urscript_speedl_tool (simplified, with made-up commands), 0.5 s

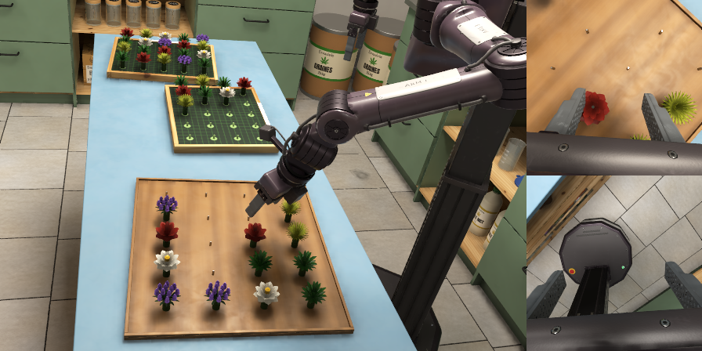R 354 575 1514, 0 100 0, 42 0 91, 110. L 99 680 866, -30 90 30, 70 0 72, 62. Base. Camera 780, 8 57 82, 99 -14 0

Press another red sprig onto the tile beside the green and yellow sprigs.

right: speedl(in_tool([0.000, 0.000, 0.000, 0.00, 0.00, 0.00]), a=5)
right: rq_move(0)
left: speedl(in_tool([-0.078, -0.054, -0.011, -0.01, -0.01, 0.03]), a=5)
left: rq_move(111)
set_base([0.000, 0.000, 0.000])
